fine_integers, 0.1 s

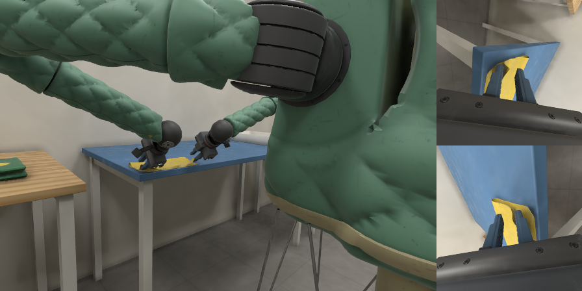R 684 -98 836, 80 -1 -60, -60 1 -80, 22. L 686 145 832, 80 -1 -61, 61 -1 80, 22. Base. Camera -145 581 1040, 70 -70 -14, -70 -71 4
68371,-9800,83601,-16614,16813,-8370,2157,68601,14489,83225,16766,16611,8252,2202,0,0,0

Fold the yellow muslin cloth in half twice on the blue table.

68205,-9767,83835,-16613,16819,-8371,2157,68434,14536,83538,16764,16609,8272,2202,6,1,0
